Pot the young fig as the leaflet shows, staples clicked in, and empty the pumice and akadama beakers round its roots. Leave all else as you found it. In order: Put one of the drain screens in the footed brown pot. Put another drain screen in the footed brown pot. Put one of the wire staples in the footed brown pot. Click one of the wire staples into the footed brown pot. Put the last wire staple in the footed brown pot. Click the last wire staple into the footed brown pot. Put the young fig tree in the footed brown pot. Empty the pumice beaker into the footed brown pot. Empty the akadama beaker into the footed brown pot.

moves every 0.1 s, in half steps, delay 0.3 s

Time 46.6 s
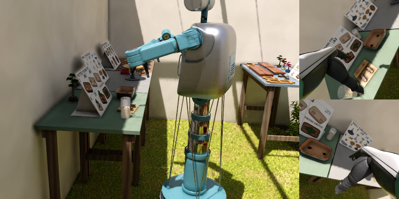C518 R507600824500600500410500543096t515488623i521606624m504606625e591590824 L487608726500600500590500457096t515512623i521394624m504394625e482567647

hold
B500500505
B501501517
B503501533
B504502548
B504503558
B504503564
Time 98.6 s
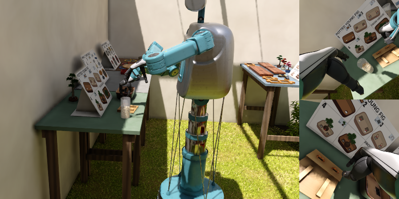C518 R463649744501600500402501520008t516530624i515563626m506544574e544609785 L484608685500600500600500494096t515512623i521394624m504394625e508567610

R498522496
R500518500
R500510500
hold
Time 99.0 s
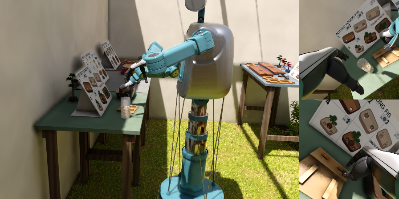C518 R463656741500600500402500520008t516530624i515563626m506544574e545610783 L484608685500600500600500494096t515512623i521394624m504394625e508567610

hold
Rt500502500i501497500
Rt500504500i501494500
hold
Rt499504500i500494500
Rt499504500i500494500
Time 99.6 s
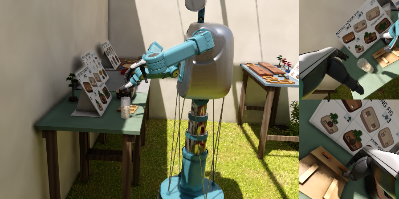C518 R463658741499600500402500520008t516531624i515563626m506544574e545610782 L483608685500600500600500494096t515512623i521394624m504394625e508567610

Ri501494500
Rt500504500i501495499
Rt500504500
Rt500502500
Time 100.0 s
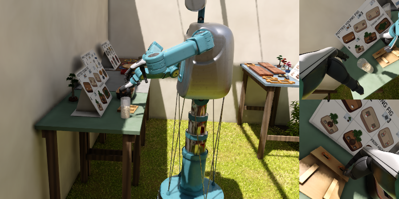C518 R463658741499600500402500520000t515535624i516556626m506544574e545610782 L483608685500600500600500494096t515512623i521394624m504394625e508567610

Rt501503499i501495499
Rm500500497
hold
Rt500504499i500495498m500500497
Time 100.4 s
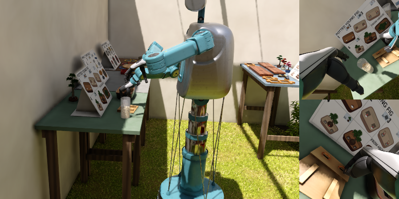C518 R463658741499600500402500520000t515538625i517552626m506544574e545610782 L483608685500600500600500494096t515512623i521394624m504394625e508567610

R500498500m500500497
R500488500i500496499
R500476500
R500470500
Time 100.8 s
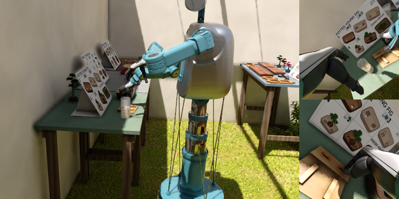C518 R463658741499600500402500520000t515537624i517551625m506544571e545610782 L483608685500600500600500494096t515512623i521394624m504394625e508567610

R499464503
R499448512502500499500
R498436528504500498500
R495440558505500497500e490480543
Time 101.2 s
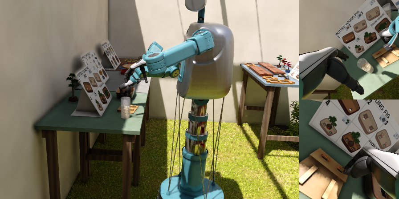C518 R463654741499600500402500520000t515538624i517551626m506544569e545610783 L484608685500600500600500494096t515512623i521394624m504394625e508567610

R491454587508500498500e495476558
R489468601509502500500e504478563
R491480605508502498500e510478562
R491494605508502498500
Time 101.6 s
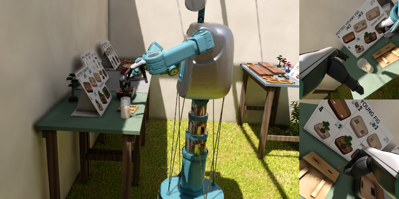C518 R462642748500600502402500520000t515538624i517551626m506544569e543607788 L483608685500600500600500494096t515512623i521394624m504394625e508567610

R491506605508502498500
R493522595509502500500
R492528580507502501500
R496520546504500500500
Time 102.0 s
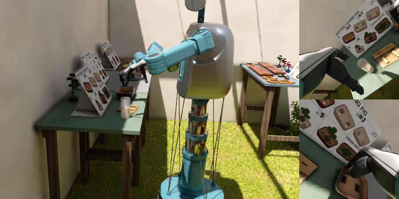C518 R460637770501600508402499521000t515538624i517551626m506544569e545602801 L483608685500600500600500494096t515512623i521394624m504394625e508567610

hold
hold
hold
hold
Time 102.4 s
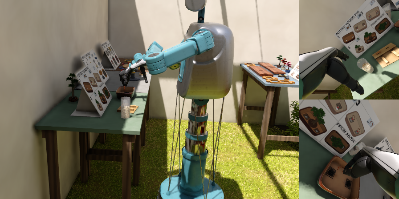C518 R459641787501599513402498521000t515538624i517551626m506544569e548600808 L483608685500600500600500494096t515512623i521394624m504394625e508567610

hold
R500500500
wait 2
R496518493505504496500
R493536486510506493500
R492540484512506492500
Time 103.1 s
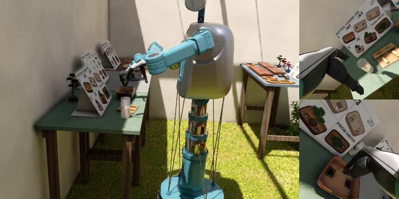C518 R459641787501599513402498521000t515538624i517551626m506544569e548600808 L483608685500600500600500494096t515512623i521394624m504394625e508567610

R495536489508504494500
R499534494505502497500
R501528497
R500516500
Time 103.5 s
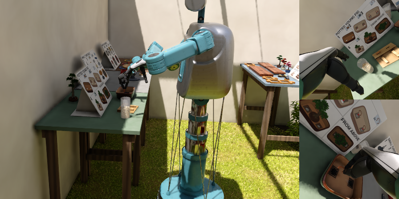C518 R458647785506598519403501525000t515538624i517551626m506544569e545602803 L483608685500600500600500494096t515512623i521394624m504394625e508567610

hold
hold
hold
hold
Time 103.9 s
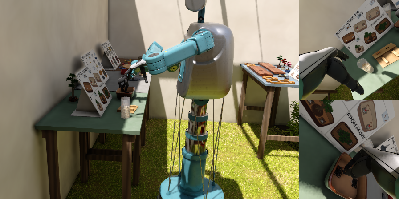C518 R458653784507597521403502526000t515538624i517551626m506544569e544603800 L484608685500600500600500494096t515512623i521394624m504394625e508567610

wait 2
R501502502
R501504502498502501500
R500506500
R500506500
R500504500
R500502500
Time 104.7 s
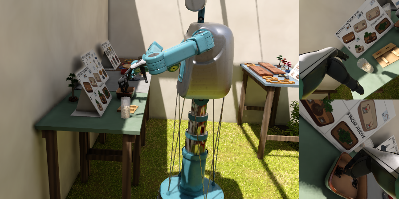C518 R458653785507598520403502526000t515538624i517551626m506544569e545603800 L483608685500600500600500494096t515512623i521394624m504394625e508567610

R500502500
R500504500
R499502498
R499502498497500499500
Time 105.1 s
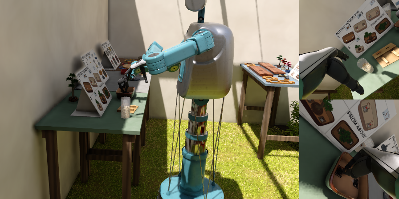C518 R458654785507598520404502526000t515538624i517551626m506544569e545603800 L483608685500600500600500494096t515512623i521394624m504394625e508567610

R501504506480500501500
R503506516466500503500
R503504519469500504500
R501504511479500503500
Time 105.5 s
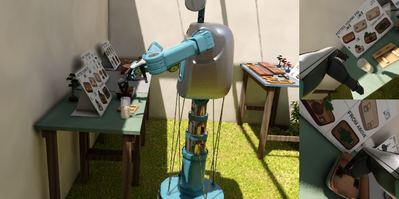C518 R458655784507598519404502526000t515538624i517551626m506544569e545603799 L483608685500600500600500494096t515512623i521394624m504394625e508567610

R500502504
hold
hold
hold
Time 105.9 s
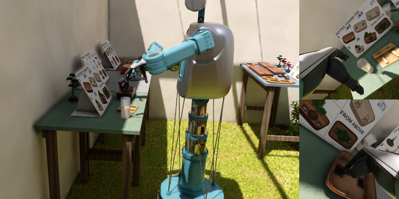C518 R458656787505600498403505525000t515538624i517551626m506544569e549603804 L484608685500600500600500494096t515512623i521394624m504394625e508567610

R500506500
R500510500t501503499i501497499
Rt500501500i500499500
R500502500t500499500i500501500
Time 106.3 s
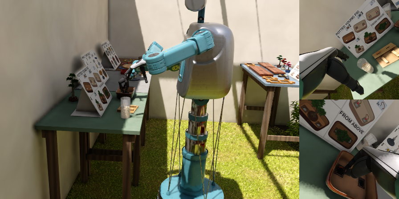C518 R458656787505600498403505525000t515538624i517551626m506544569e549603804 L484608685500600500600500494096t515512623i521394624m504394625e508567610

Rt500499500i500501500
Rt500498500i500502500
Rt500498500i499505501
Rt500495499i498513501m500500501
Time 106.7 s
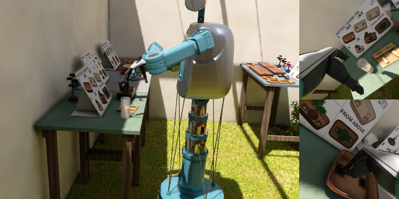C518 R458657787505600498403505525000t515537625i517551625m506544569e549603804 L484608685500600500600500494096t515512623i521394624m504394625e508567610

Rt501494499i498514499m500500503
Rt501497500i499509499m500500504
Rt501501500i500503499m500500502
Rm500500502
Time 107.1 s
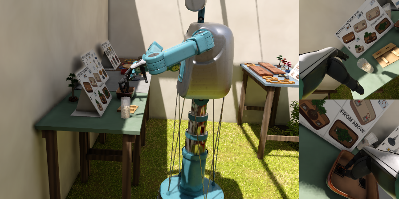C518 R458658787505600498403505525002t514533624i516556626m506544569e549603804 L483608685500600500600500494096t515512623i521394624m504394625e508567610

Rt500502500i500499500m500500502
hold
R502494499499494503500e503492514
R501488497501486506500
R502486499501482506500
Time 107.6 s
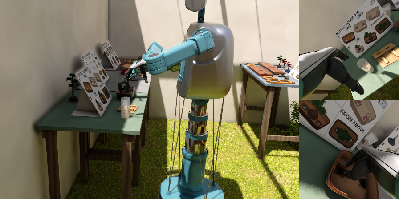C518 R458658787505600498403505525005t515533624i516561625m506544573e549603804 L483608685500600500600500494096t515512623i521394624m504394625e508567610

R501486497501482506500
R500492496
R500498491501496502500
R499502494
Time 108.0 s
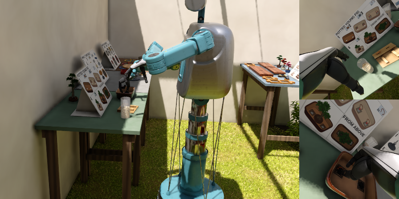C518 R459655786501600499401501516005t515533624i516561625m506544574e551601807 L484608685500600500600500494096t515512623i521394624m504394625e508567610

hold
hold
hold
Rt500504500i500497500
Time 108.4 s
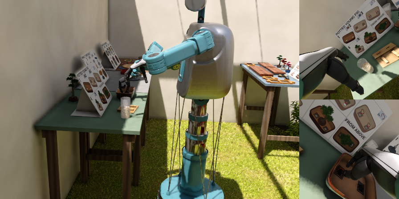C518 R458655785500600500401500512005t515533624i516561625m506544574e551601808 L483608685500600500600500494096t515512623i521394624m504394625e508567610

hold
Rt500504500i500497500
Rt500504500i501496500
Rt500504500
Rt500504500i501496500
Rt500504500i500496500
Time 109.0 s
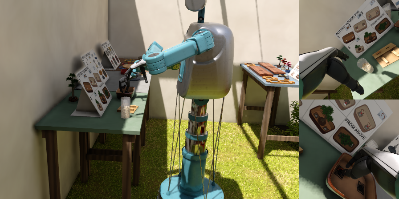C518 R458655785500600500401500512000t515536624i516558625m506544574e551601808 L483608685500600500600500494096t515512623i521394624m504394625e508567610

Rt500504500
Rt500502500i500497500
Rt501510497i502491497m500500499
Rt501514495i502487495m500500497
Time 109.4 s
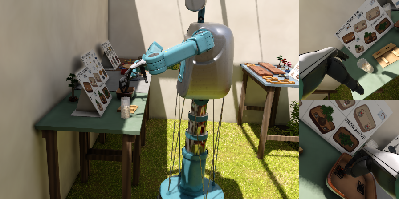C518 R458655785500600500401500512000t515540624i517554625m506544574e551601808 L483608685500600500600500494096t515512623i521394624m504394625e508567610

Rt500506498i501495498
Rt500504499i500497499m500500497
R500504500i500498499m500500497
R503510501m500500497
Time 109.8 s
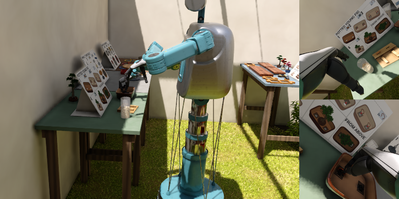C518 R458655785500600500401500512000t515542625i517552625m506544573e551601808 L483608685500600500600500494096t515512623i521394624m504394625e508567610

R502516499i501497499
R500518500
R500518500t501509496i502491497
R500518500
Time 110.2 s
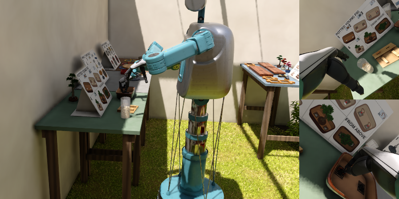C518 R459656785500600500401500512000t515542625i516554626m506544569e551601808 L483608685500600500600500494096t515512623i521394624m504394625e508567610

R500516500t501506497i501495498m500500501
Rt501504499i501494498m500500502
Ri501492497
Rt501503499
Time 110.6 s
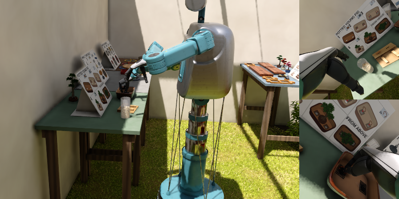C518 R458657785499600500401499512000t515544624i517553625m506544568e551602807 L484608685500600500600500494096t515512623i521394624m504394625e509567610

hold
hold
R506512499
R506514499
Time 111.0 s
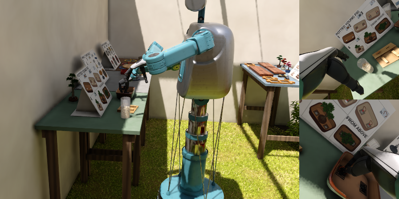C518 R458658785499600500401499512000t515544624i517554626m506544570e551602807 L484608685500600500600500494096t515512623i521394624m504394625e508567610

R507516501
R505516502t501506499i501491497
R503510501t501508498i501490497
Rt501508498i501494498
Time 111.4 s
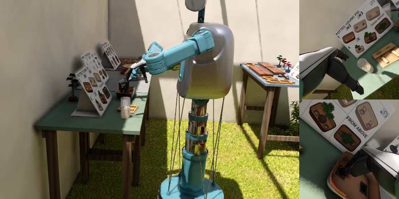C518 R458658785499600500401499512000t515543624i517554626m506544570e551602807 L484608685500600500600500494096t515512623i521394624m504394625e508567610

Rt502509497i501492497
Rt502510496i501491496m500500499
Rt502511496i501490496
Rt503512495i502488495
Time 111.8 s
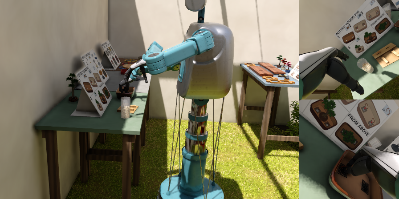C518 R459660785500600500401500512000t514544624i517551625m506544570e551602806 L483608685500600500600500494096t515512623i521394624m504394625e508567610

Ri502488495
Rt504507497i501493497m500500501
Rt503495500i499503499m500500503
Rt502489501i498509500m500500505
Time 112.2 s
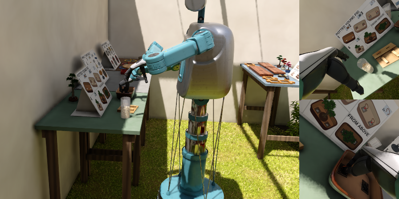C518 R459660785500600500401500512000t513544624i517552625m506544569e551602806 L483608685500600500600500494096t515512623i521394624m504394625e508567610

Rt502489501i498509501
hold
hold
hold
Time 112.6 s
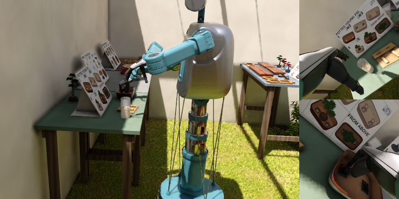C518 R459660785500600500401500512000t514540624i517555624m507544572e551602806 L483608685500600500600500494096t515512623i521394624m504394625e508567610

hold
R500492500
R500482500
R500478500
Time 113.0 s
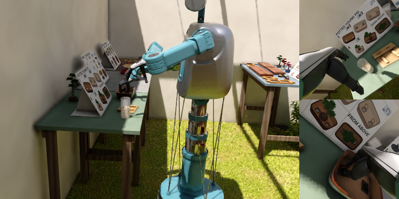C518 R459660785500600500401500512005t515532624i515561626m507544574e551602806 L483608685500600500600500494096t515512623i521394624m504394625e508567610

R500478500
R500480500
R497482499
R497488499
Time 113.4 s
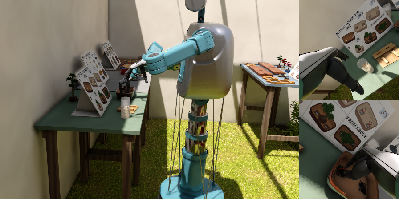C518 R459656785500600500401500512005t515532624i515561626m507544574e551602807 L484608685500600500600500494096t515512623i521394624m504394625e508567610

hold
hold
hold
hold
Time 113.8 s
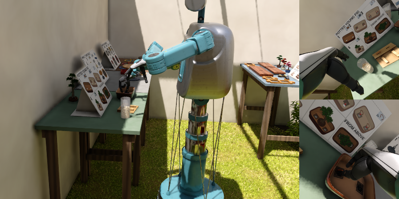C518 R458653785500600500401500512005t515532624i515561626m507544574e551601808 L483608685500600500600500494096t515512623i521394624m504394625e508567610

hold
hold
R501504502t500501500
R501508502
R501508502
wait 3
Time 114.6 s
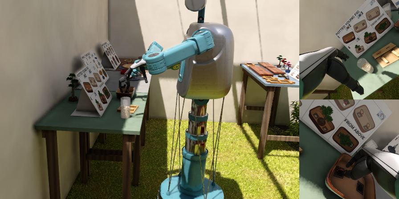C518 R458654786500600500401500512004t515533624i515561626m507544574e551601808 L483608685500600500600500494096t515512623i521394624m504394625e508567610

Rt500505500i501494500
hold
Rt500505500i501493500
Rt500505500i501493499
Rt500505500
Rt500503500i500497500
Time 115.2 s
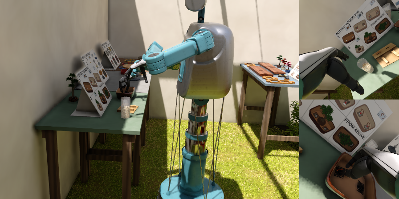C518 R458655786500600500401500512000t515536624i516557626m507544574e551601808 L483608685500600500600500494096t515512623i521394624m504394625e508567610

Rt501509497i502490497m500500499
Rt500504498i501494498m500500497
Rt501504498
R500502500t500504499i500498499m500500497
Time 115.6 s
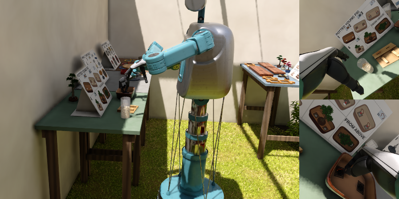C518 R458655786500600500401500512000t515540625i517553626m507544574e551601808 L483608685500600500600500494096t515512623i521394624m504394625e508567610

R500506500t500504499i500501500m500500499
R500514500i500501500m500500501
R500518500t500504499i500502500
R500518500m500500502
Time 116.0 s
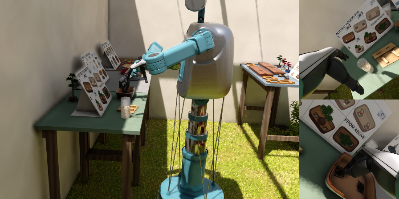C518 R458655786500600500401500512000t515538625i517549625m507544571e551601808 L483608685500600500600500494096t515512623i521394624m504394625e508567610

R502516499t501509497i501495498
R502516499m500500499
R503516501t502510497
Ri500496499
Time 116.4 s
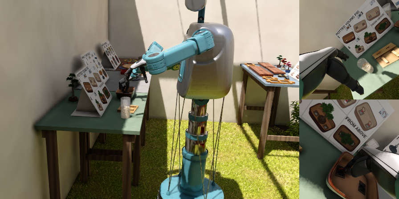C518 R458657786499600500401499512000t514539625i518548625m507544572e551602807 L484608685500600500600500494096t515512623i521394624m504394625e508567610

hold
hold
R503502501
R503490501
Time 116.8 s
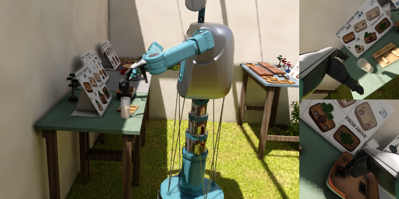C518 R458657786499600499401499512000t513539625i518545623m507544571e551602807 L484608685500600500600500494096t515512623i521394624m504394625e509567610

R503490501t503505499i500500499
Rt503498500i499507501m500500502
Rt503493500i498512501m500500503
Ri499511501
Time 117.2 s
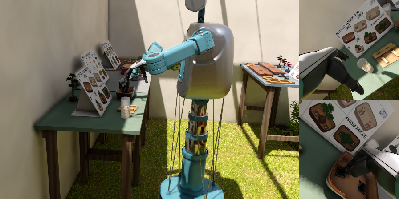C518 R458656786500600500401500512000t512541624i517547624m507544571e551601808 L483608685500600500600500494096t515512623i521394624m504394625e508567610

hold
hold
hold
hold
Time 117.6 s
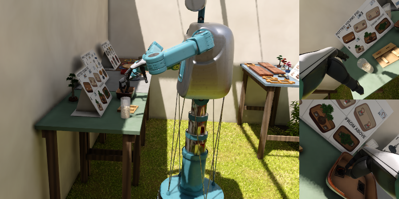C518 R459656786500600500401500512000t515535624i516557625m507544574e551601808 L483608685500600500600500494096t515512623i521394624m504394625e508567610

hold
R502500499
R502504499
R502510499
R500514500
R500514500
